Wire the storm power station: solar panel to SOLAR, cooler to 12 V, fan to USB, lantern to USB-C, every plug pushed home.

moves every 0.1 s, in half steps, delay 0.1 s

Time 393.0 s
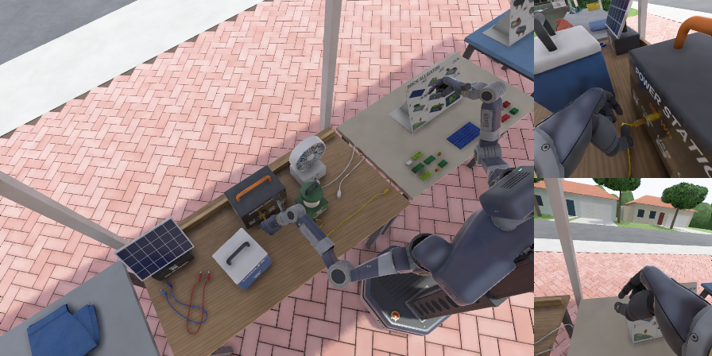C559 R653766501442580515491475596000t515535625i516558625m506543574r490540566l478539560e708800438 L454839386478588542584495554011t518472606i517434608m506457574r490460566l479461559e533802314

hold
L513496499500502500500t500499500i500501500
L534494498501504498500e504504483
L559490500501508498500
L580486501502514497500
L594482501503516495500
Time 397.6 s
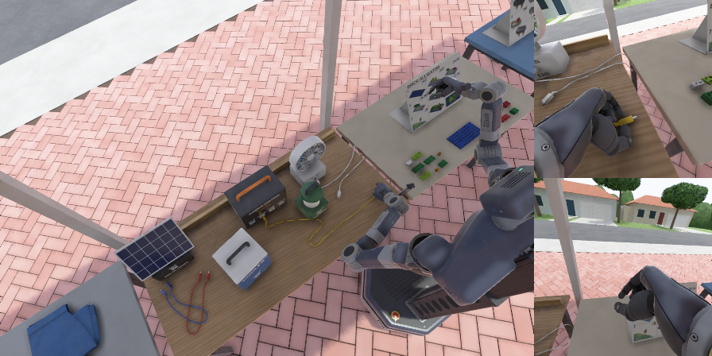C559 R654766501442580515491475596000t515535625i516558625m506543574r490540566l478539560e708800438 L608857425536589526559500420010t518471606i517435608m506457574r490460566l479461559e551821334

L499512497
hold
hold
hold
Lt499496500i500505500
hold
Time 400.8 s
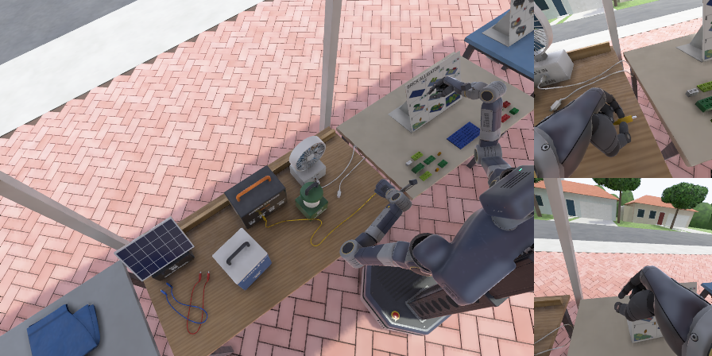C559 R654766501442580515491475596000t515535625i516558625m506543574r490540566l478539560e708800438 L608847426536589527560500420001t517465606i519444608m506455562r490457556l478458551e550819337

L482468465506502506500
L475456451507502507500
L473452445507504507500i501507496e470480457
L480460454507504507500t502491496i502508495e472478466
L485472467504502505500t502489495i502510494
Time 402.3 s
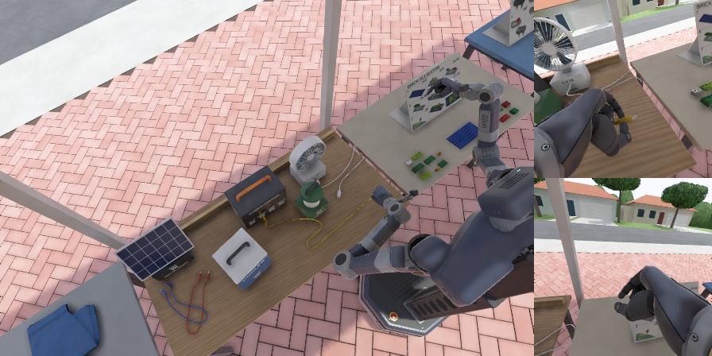C559 R650766500442580515491475597000t515535625i516558625m506543574r490540566l478539560e703800436 L598835411531590531556510418001t518465606i519444608m506455562r490457556l478458551e538815324

B507545500
B508551500
B509556500
B510560500
B510564500
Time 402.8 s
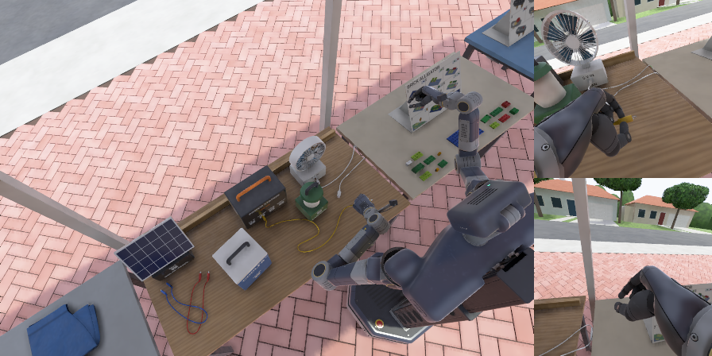C559 R626766489442580515491475596000t515535625i516558625m506543574r490540566l478539560e680800426 L574835401531590531556510418001t518465606i519444608m506455562r490457556l478458551e515815314

B510567500
B511569500
B511569500
B511568500
B510566500
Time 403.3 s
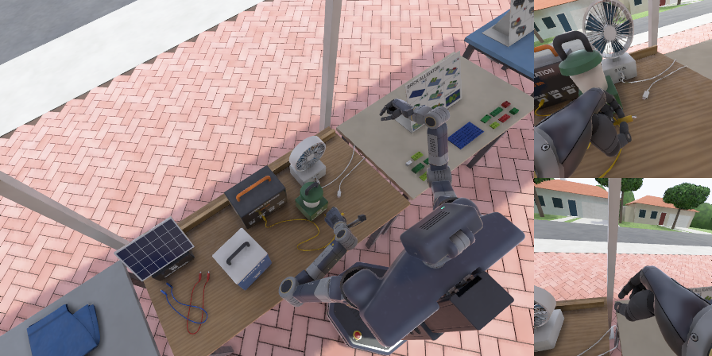C559 R592766475442580515491475596000t515535625i516558625m506543574r490540566l478539560e646800411 L540835386531590532556510418001t518465606i519444608m506455562r490457556l478458551e481815299

B510563500
B509560500
B509555500
B508549500
B507542500
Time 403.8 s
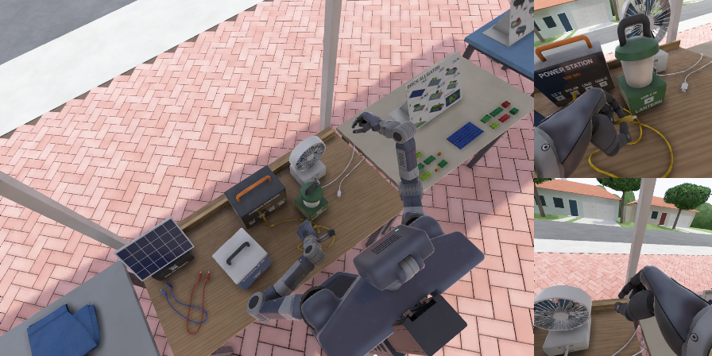C559 R560766461443580515491475596000t515535625i516558625m506543574r490540566l478539560e614800397 L508835372531590532556510418001t518465606i519444608m506455562r490457556l478458551e449815285

B505535500
B504527500
B503519500
L504498500 B502511500
hold
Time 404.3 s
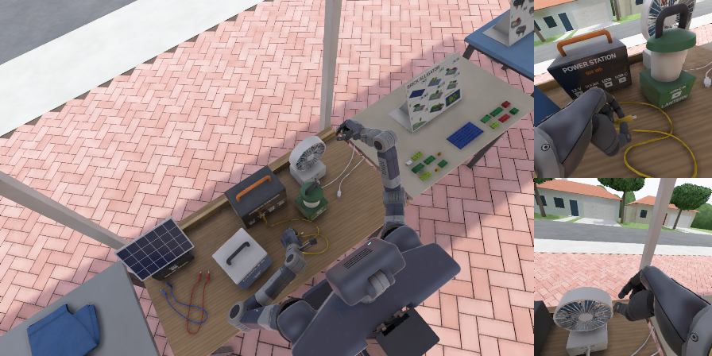C559 R543765453443580515491475596000t515535625i516558625m506543574r490540566l478539560e598800390 L491835365531590532556510418001t518465606i519444608m506455562r490457556l478458551e433815278

hold
hold
hold
hold
hold
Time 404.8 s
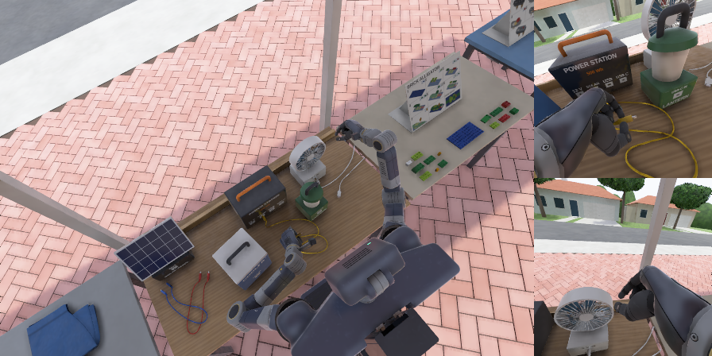C559 R543766454442580515491475596000t515535625i516558625m506543574r490540566l478539560e597800390 L491835365531590531556510418001t518465606i519444608m506455562r490457556l478458551e432815278

hold
hold
L483486501501498503500
L461474506501494503500
L442464508501490506500
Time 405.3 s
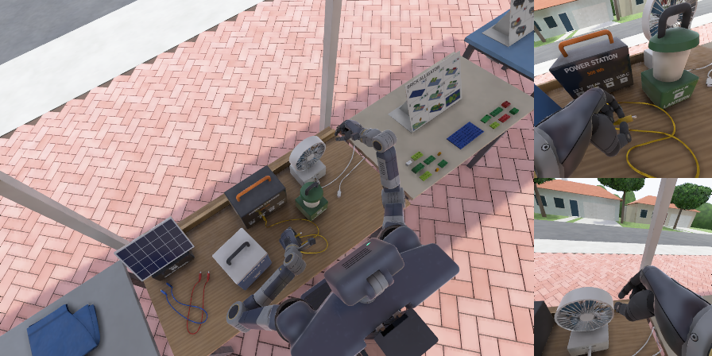C559 R543766454442580515491475596000t515535625i516558625m506543574r490540566l478539560e597800390 L489834365530590532556510418001t518465606i519444608m506455562r490457556l478458551e431814278

L435458509501490506500
L432454509503490507500e475468494
L431454511502490508500e475464498
L431454511500490507500e477468499
L431456511501488506500e481470497
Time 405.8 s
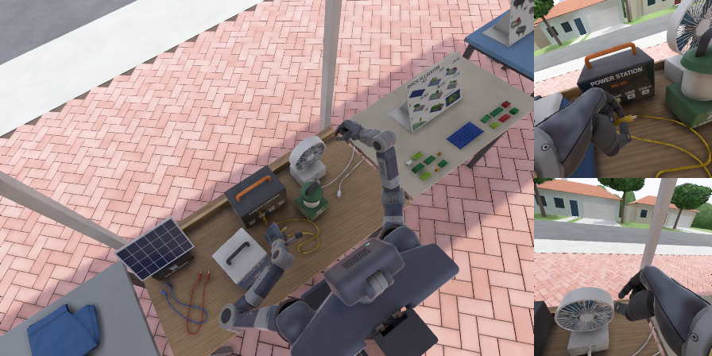C559 R543766454442580515491475596000t515535625i516558625m506543574r490540566l478539560e597800390 L472823369522591535563514424001t518465606i519444608m506455562r490457556l478458551e426807277

L429458511501486506500
L429462511500486504500
L426468512500482500500
L423470513499480497500e488478500
L422476514498478496500e488476504
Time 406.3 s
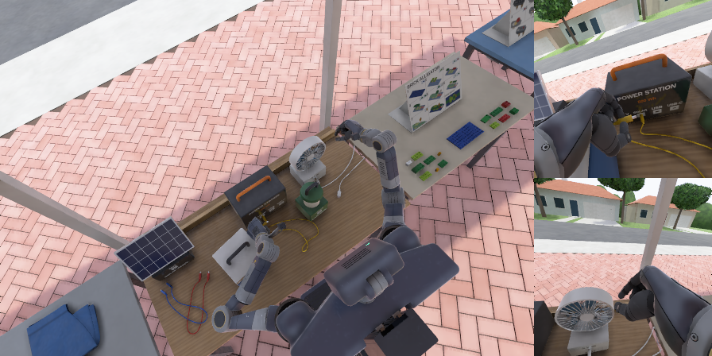C559 R543766454442580515491475596000t515535625i516558625m506543574r490540566l478539560e597800390 L452813373514592537572516433001t518465606i519444608m506455562r490457556l478458551e421800276

L420480513497474493500e490480508
L420484510498472492500e493486507
L420488506498472492500e494486506
L417492499496474491500
L418498491498474489500
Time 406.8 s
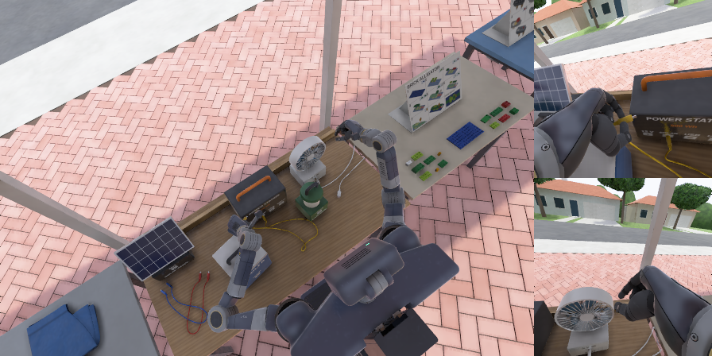C559 R543766454442580515491475596000t515535625i516558625m506543574r490540566l478539560e597800390 L430808376511592538587509452001t518465606i519444608m506455562r490457556l478458551e419795277

L417502481498474489500
L420506473499474490500e497498482
L424510466499474490500e498498477
L428512461499476490500e501502477
L430514458499478490500e503506476
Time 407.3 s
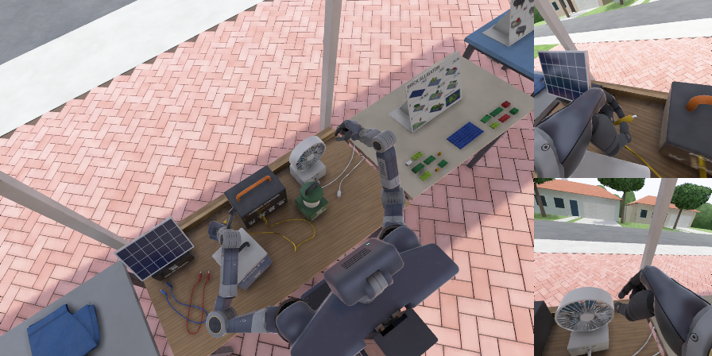C559 R543766454442580515491475596000t515535625i516558625m506543574r490540566l478539560e597800390 L407809372512591539597499474001t518465606i519444608m506455562r490457556l478458551e418795273

L431516456498478492500e503506476
L432520454500476493500t499494497i501507496e505508477
L436524452500476493500e505510477
L442530449500478493500e507512474
L446534447500480493500
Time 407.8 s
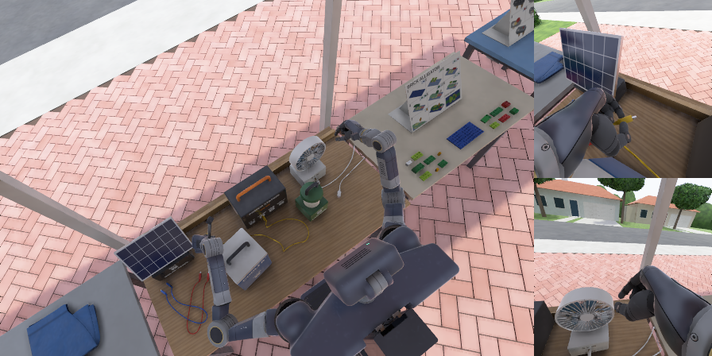C559 R543766454442580515491475596000t515535625i516558625m506543574r490540566l478539560e597800390 L388814360511591541599490496001t517465606i518444608m506455562r490457556l478458551e420797266

L450538444499480494500
L456540443500480496500
L457540444500480496500e514518474
L456542443499478497500e512512477
L456542443499478497500
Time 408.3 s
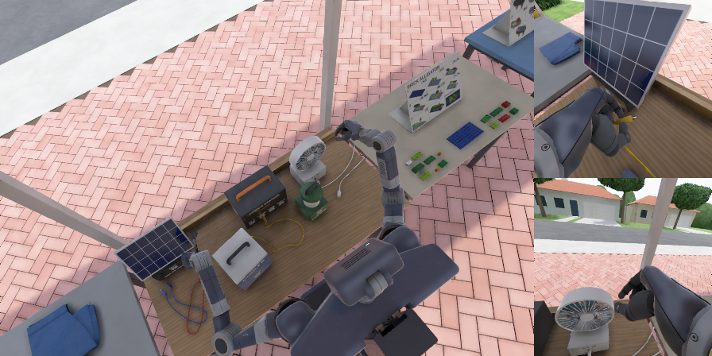C559 R543766453442580515491475596000t515535625i516558625m506543574r490540566l478539560e597800390 L374825345509590543598484514001t517465606i518444608m506455562r490457556l478458551e423802258

L456542443499476497500
L457542444500474500500
L456542446500472500500
L455542448499468502500e508510495
L457542449498466503500e504506498
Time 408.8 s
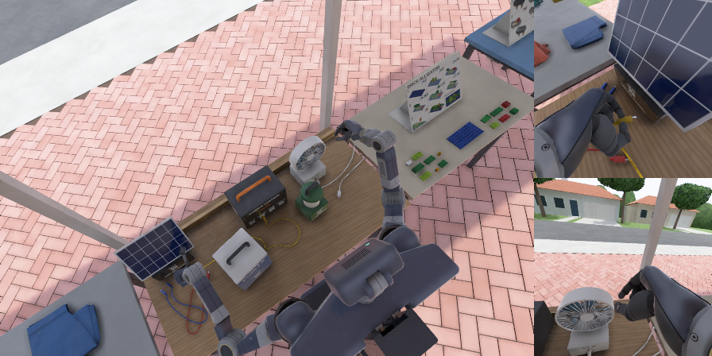C559 R543766453442580515491475596000t515535625i516558625m506543574r490540566l478539560e597800390 L362837331500590543591482537001t517465606i519444608m506455562r490457556l478458551e428807254

L462538455500468504500
L469532463500474504500
L478522474498482503500
L487514482499488502500
L495506492
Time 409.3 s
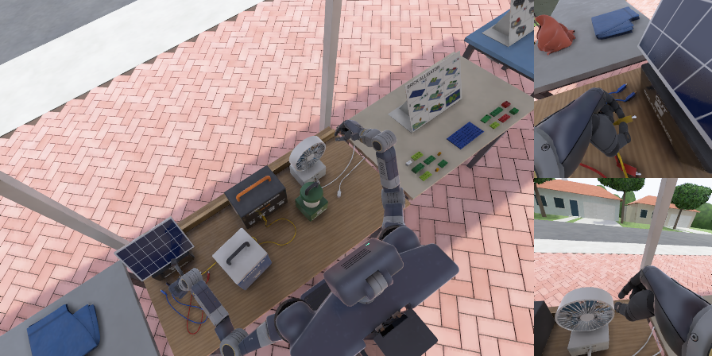C559 R543766453442580515491475596000t515535625i516558625m506543574r490540566l478539560e597800390 L351847320487590541579485559001t517465606i518444608m506455562r490457556l478458551e429809254

L499500497499498502500
L501498498
L503498499500500500500
hold
hold
L501498498
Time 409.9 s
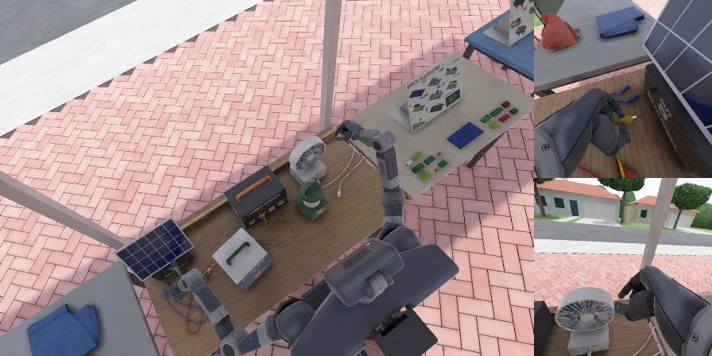C559 R543766453442580515491475596000t515535625i516558625m506543574r490540566l478539560e597800390 L350848319485590540577485562001t517465606i519444608m506455562r490457556l478458551e429809254

hold
hold
hold
Lt501493497
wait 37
Lt502494497
hold
hold
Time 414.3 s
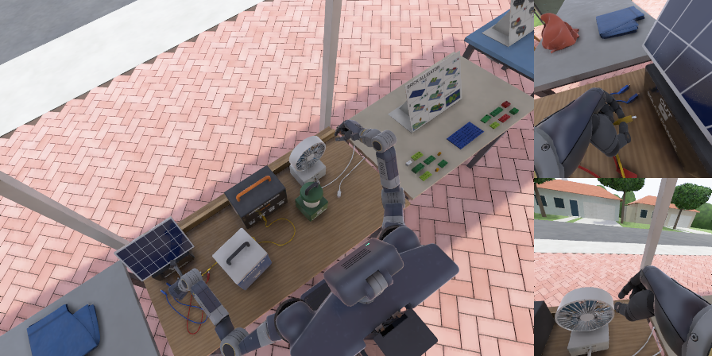C559 R543766453442580515491475596000t515535625i516558625m506543574r490540566l478539560e597800390 L350848319485590540577485561001t517465606i519444608m506455562r490457556l478458551e429809254

hold
hold
hold
hold
L494500513500502500500
L487502527500504500500
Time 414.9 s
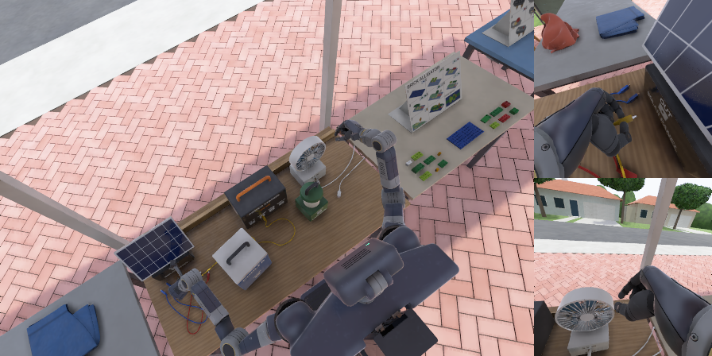C559 R543766453442580515491475596000t515535625i516558625m506543574r490540566l478539560e597800390 L350848319485590540577485561001t518465606i519444608m506455562r490457556l478458551e429809254

L483504534500506500500
L481502533502506501500
L484500528e484482525
L489498521
L494498510500500500500
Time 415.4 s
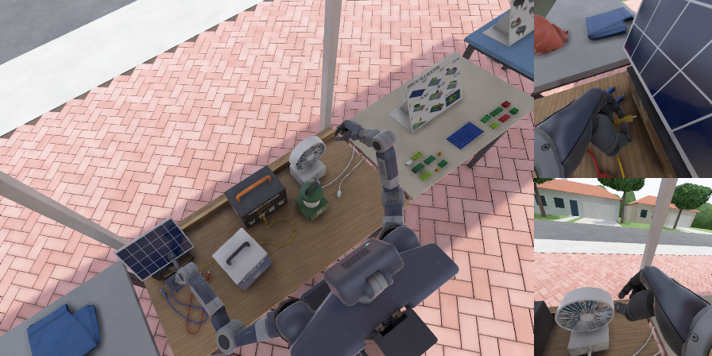C559 R542766454442580515491475596000t515535625i516558625m506543574r490540566l478539560e597800390 L345849328487590541580485558001t518465606i519444608m506455562r490457556l478458551e425806261

hold
hold
hold
hold
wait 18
Lt499494498
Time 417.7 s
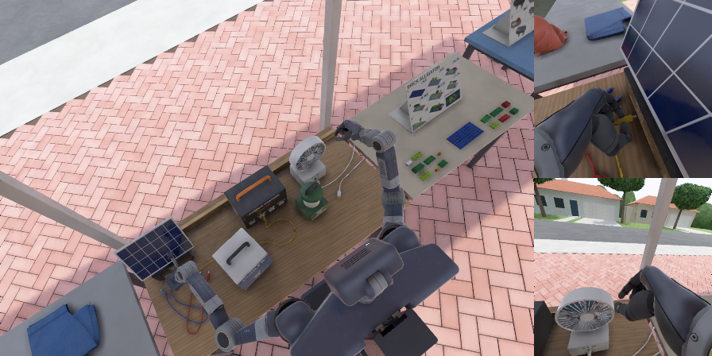C559 R543766453442580515491475596000t515535625i516558625m506543574r490540566l478539560e597800390 L345849329487590541580485558001t518465606i519444608m506455562r490457556l478458551e424805263

hold
hold
hold
hold
L498498503502498501500
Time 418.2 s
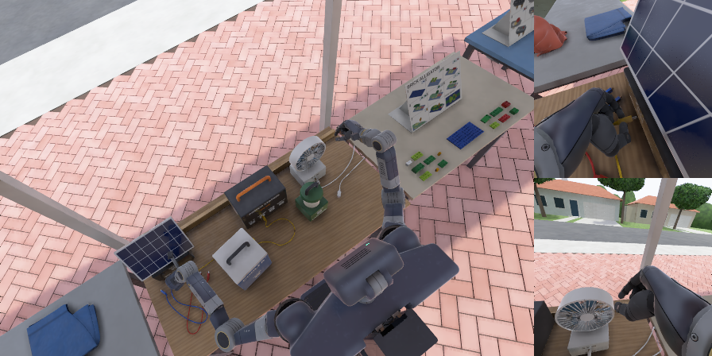C559 R543766453442580515491475596000t515535625i516558625m506543574r490540566l478539560e597800390 L345849329487590541580485558001t517465607i519444608m506455562r490457556l478458551e424805263

L496498507503496502500
L496498507
L496500507
L496498507
L497498508
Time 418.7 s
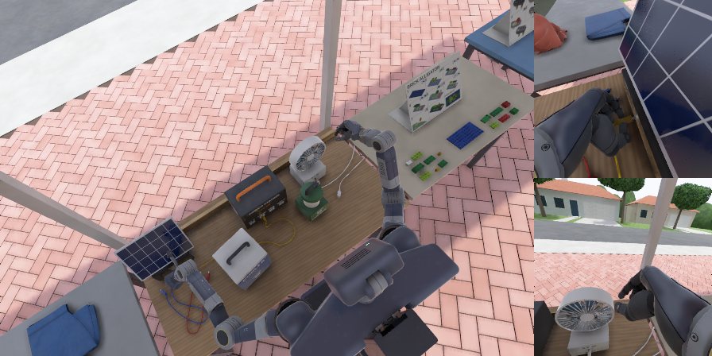C559 R543766453442580515491475596000t515535625i516558625m506543574r490540566l478539560e597800390 L343849331486590542579485559001t516465607i519444608m506455562r490457556l478458551e424805265

L498498506t502492496i502508495
Lt503490495i502510494
Lt503489495i502511493
Lt503488494i502512492
Lt503486493i503513491
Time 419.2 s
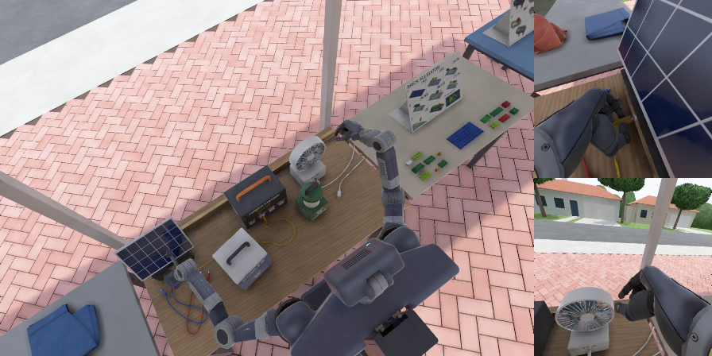C559 R543766453442580515491475596000t515535625i516558625m506543574r490540566l478539560e597800390 L343849331486589542579485560001t516465606i519444608m506455562r490457556l478458551e424804266

Lt503486492i502514490
hold
Li502514491
hold
hold
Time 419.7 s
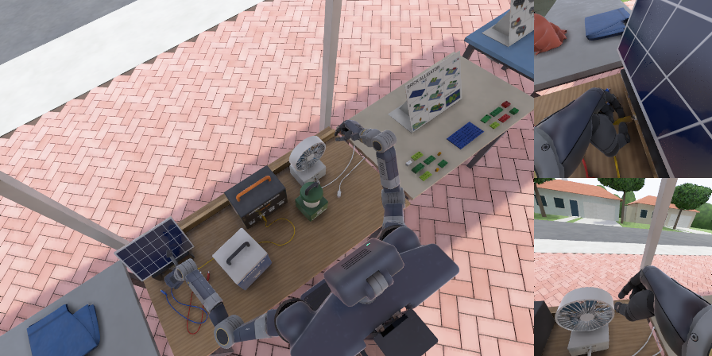C559 R543766453442580515491475596000t515535625i516558625m506543574r490540566l478539560e597800390 L343849331486589542579485560001t516465606i520444608m506455562r490457556l478458551e424804266

L500496507t505483491i503516489
L501494510498500503500t505478486i504520484
L501492510491500513500t506477485i505521484
L499492509486500522500
L499492509487500520500i505522483
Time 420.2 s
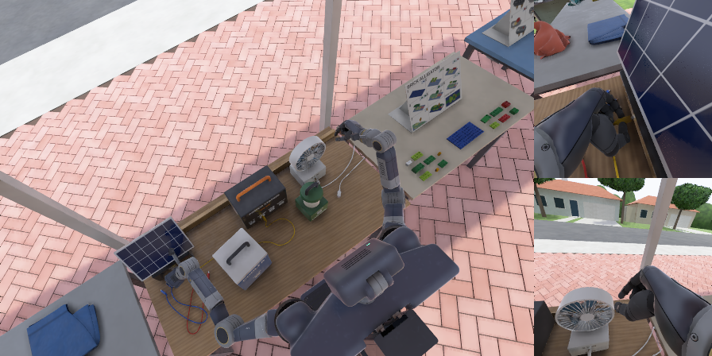C559 R543766453442580515491475596000t515535625i516558625m506543574r490540566l478539560e597800390 L343849331480590538579492560000t516465606i519444608m506455562r490457556l478458551e424804266

L499494509494502513500t506477485
L497494508504502498500
L497496508511500486500
L497496508514500483500
L497496508512502484500
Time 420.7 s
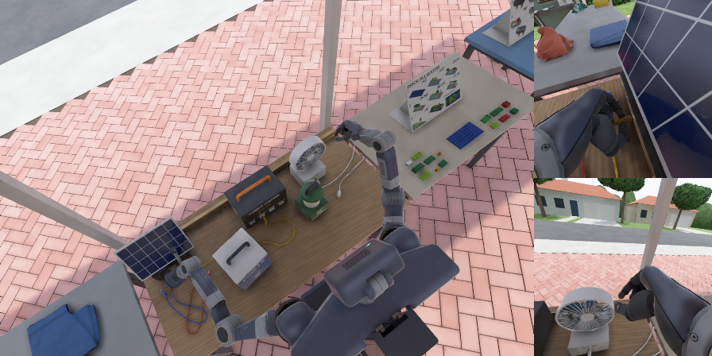C559 R543766453442580515491475596000t515535625i516558625m506543574r490540566l478539560e597800390 L343849332480590538579492561000t516464606i519444608m506455562r490457556l478458551e424805267

L497496508512502484500
L496496507512500484500e490484505
L496496507514500483500
L495496508514502483500
hold
